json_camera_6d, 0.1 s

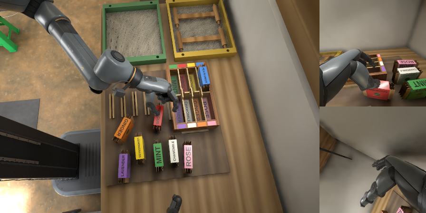R 69 207 336, 68 -70 24, 71 70 2, 96, tips 17 -13 122, 29 106 124, 6 107 125, -18 107 121. L 18 9 644, 26 76 59, -95 32 1, 25, tips 17 -18 123, 26 -75 125, 6 -44 74, -13 -40 67. Camera 722, 0 -34 -94
{"right": {"position": [0.069, 0.207, 0.336], "rotation": [0.185, -0.158, -0.970, 0.713, 0.701, 0.021], "gripper": 0.096, "thumb": [0.017, -0.013, 0.122], "index": [0.029, 0.106, 0.124], "middle": [0.006, 0.107, 0.125], "ring": [-0.018, 0.107, 0.121]}, "left": {"position": [0.018, 0.009, 0.644], "rotation": [0.182, 0.564, -0.806, -0.949, 0.317, 0.007], "gripper": 0.025, "thumb": [0.017, -0.018, 0.123], "index": [0.026, -0.075, 0.125], "middle": [0.006, -0.044, 0.074], "ring": [-0.013, -0.040, 0.067]}}

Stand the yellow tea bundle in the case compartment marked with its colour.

{"right": {"position": [0.069, 0.208, 0.336], "rotation": [0.184, -0.158, -0.970, 0.713, 0.701, 0.021], "gripper": 0.096, "thumb": [0.017, -0.013, 0.122], "index": [0.029, 0.106, 0.124], "middle": [0.006, 0.107, 0.125], "ring": [-0.018, 0.107, 0.121]}, "left": {"position": [-0.021, 0.049, 0.630], "rotation": [0.169, 0.554, -0.815, -0.946, 0.324, 0.025], "gripper": 0.025, "thumb": [0.017, -0.018, 0.123], "index": [0.026, -0.075, 0.125], "middle": [0.006, -0.044, 0.074], "ring": [-0.013, -0.040, 0.066]}}
